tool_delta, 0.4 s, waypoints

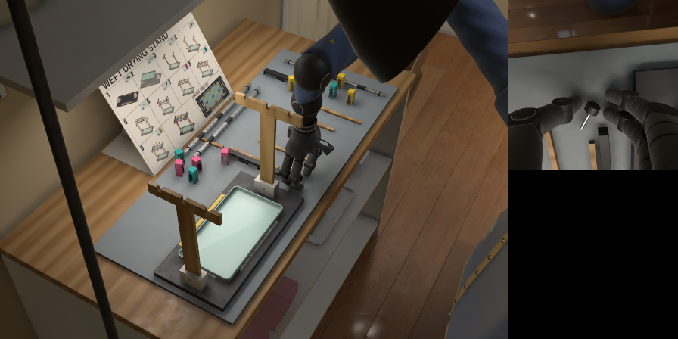R 132 1285 1241, 0 100 0, -63 0 -77, 29, tips 0 -26 176, 15 25 178, -15 26 178. Base. Camera 1318, 0 71 70, 100 0 0

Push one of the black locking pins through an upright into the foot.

R500500503500500500484t500504501i500496500m500496500 B500500500
